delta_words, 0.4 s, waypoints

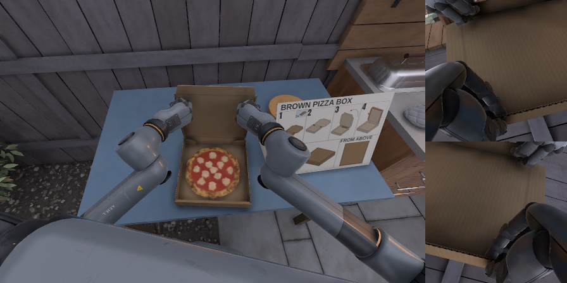R 125 431 411, 30 37 88, -91 -16 37, 0, tips 15 36 122, 24 49 122, 6 52 122, -14 43 56. L -112 433 422, -22 37 90, -94 15 -30, 0, tips 15 -37 123, 24 -50 122, 6 -54 121, -14 -43 57. Base. Head 12 56. Camera 1503, 0 83 56, 100 0 0

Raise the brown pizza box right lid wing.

R left 4 down 10 near 38 tipaway 3 ccw 1 tipleft 1t507523491i500496498m500491495r500500501 L down 8 near 40 tipaway 4 cw 1 tipright 1t506476490i500505498m500508495r500501501 B500500500 E500499
